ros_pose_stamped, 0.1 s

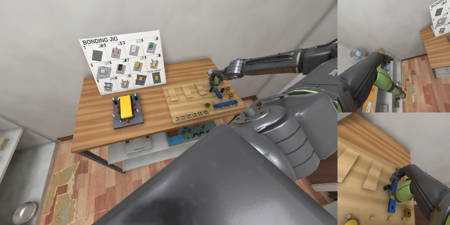R 355 -581 55, 1 0 -100, 82 -57 0, 27, tips 15 26 124, 24 68 125, 7 68 125, -10 40 66, -21 39 59. L 401 369 478, 0 0 -100, -100 0 0, 96, tips 15 12 123, 21 -106 124, 4 -106 125, -13 -107 122, -28 -104 102. Base. Head -37 56. Camera 78 -43 579, 45 -33 -83, -60 -80 0
right_pose: {position: {x: 0.3548, y: -0.5814, z: 0.0551}, orientation: {x: 0.886, y: 0.463, z: 0.003, w: 0.000}}
right_gripper: {position: 0.0270}
right_thumb: {thumb_x: 0.0149, thumb_y: 0.0261, thumb_z: 0.1245}
right_index: {index_x: 0.0242, index_y: 0.0682, index_z: 0.1252}
right_middle: {middle_x: 0.0065, middle_y: 0.0681, middle_z: 0.1252}
right_ring: {ring_x: -0.0098, ring_y: 0.0399, ring_z: 0.0659}
right_little: {little_x: -0.0210, little_y: 0.0386, little_z: 0.0594}
left_pose: {position: {x: 0.4012, y: 0.3687, z: 0.4783}, orientation: {x: 0.707, y: -0.707, z: -0.001, w: 0.001}}
left_gripper: {position: 0.0960}
left_thumb: {thumb_x: 0.0151, thumb_y: 0.0120, thumb_z: 0.1231}
left_index: {index_x: 0.0211, index_y: -0.1057, index_z: 0.1242}
left_middle: {middle_x: 0.0040, middle_y: -0.1062, middle_z: 0.1253}
left_ring: {ring_x: -0.0125, ring_y: -0.1069, ring_z: 0.1215}
left_little: {little_x: -0.0281, little_y: -0.1044, little_z: 0.1022}
base: {forward: 0.0000, left: 0.0000, turn_left: 0.000}
head: {pan: -0.638, tilt: 0.981}

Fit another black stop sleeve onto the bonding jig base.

right_pose: {position: {x: 0.3557, y: -0.5797, z: 0.0550}, orientation: {x: 0.886, y: 0.463, z: 0.003, w: 0.001}}
right_thumb: {thumb_x: 0.0148, thumb_y: 0.0262, thumb_z: 0.1245}
right_middle: {middle_x: 0.0065, middle_y: 0.0680, middle_z: 0.1252}
right_ring: {ring_x: -0.0098, ring_y: 0.0398, ring_z: 0.0659}
right_little: {little_x: -0.0213, little_y: 0.0388, little_z: 0.0585}
left_pose: {position: {x: 0.4014, y: 0.3685, z: 0.4782}, orientation: {x: 0.707, y: -0.707, z: -0.001, w: 0.001}}
